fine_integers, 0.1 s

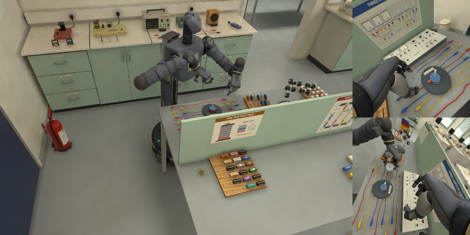R 358 -210 349, -6 9 -99, 84 54 0, 40, tips 15 9 116, 15 85 117, 7 43 74, -10 40 66, -22 39 60. L 438 14 189, -25 -17 -95, -66 75 3, 30, tips 14 -15 124, 15 -75 125, 6 -44 64, -10 -41 57, -22 -41 52. Base. Camera 1008 -1283 1238, -45 56 -70, 76 65 3
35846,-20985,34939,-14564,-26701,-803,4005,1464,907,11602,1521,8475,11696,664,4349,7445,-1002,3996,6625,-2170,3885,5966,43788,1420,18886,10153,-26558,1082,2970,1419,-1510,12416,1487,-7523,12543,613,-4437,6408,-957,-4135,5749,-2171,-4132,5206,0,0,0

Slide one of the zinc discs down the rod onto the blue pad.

35836,-20973,34940,-14565,-26702,-806,4012,1474,905,11597,1509,8551,11747,665,4349,7455,-1006,3994,6617,-2129,3933,5935,41588,-1451,18290,9225,-25114,1878,1469,1479,-2264,12330,1601,-6806,12463,614,-4394,6433,-963,-4148,5739,-2129,-4091,5226,0,2,0
